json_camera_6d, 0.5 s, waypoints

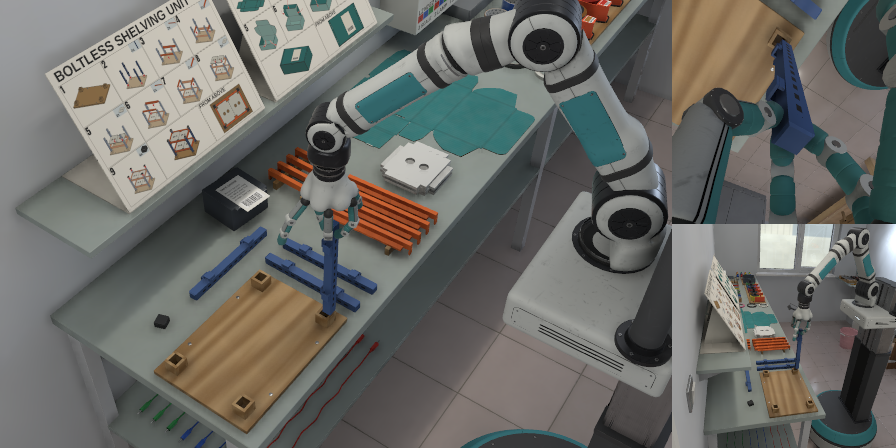R -13 12 1597, 0 71 70, 56 58 -59, 11, tips 0 -14 145, 90 -29 145, 10 14 145, -6 7 143, -90 -29 145. Base. Camera 1417, 1 -72 -70
{"arm": {"position": [-0.013, 0.012, 1.597], "rotation": [0.825, -0.392, 0.406, 0.565, 0.579, -0.588], "gripper": 0.011, "thumb": [0.000, -0.014, 0.145], "index": [0.090, -0.029, 0.145], "middle": [0.010, 0.014, 0.145], "ring": [-0.006, 0.007, 0.143], "little": [-0.090, -0.029, 0.145]}, "base": [0.000, 0.000, 0.000]}

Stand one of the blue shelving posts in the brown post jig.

{"arm": {"position": [-0.022, 0.011, 1.604], "rotation": [0.825, -0.392, 0.406, 0.565, 0.579, -0.588], "gripper": 0.000, "thumb": [0.002, 0.005, 0.132], "index": [0.090, -0.030, 0.144], "middle": [-0.012, -0.013, 0.117], "ring": [0.009, 0.002, 0.135], "little": [-0.090, -0.030, 0.144]}, "base": [0.000, 0.000, 0.000]}
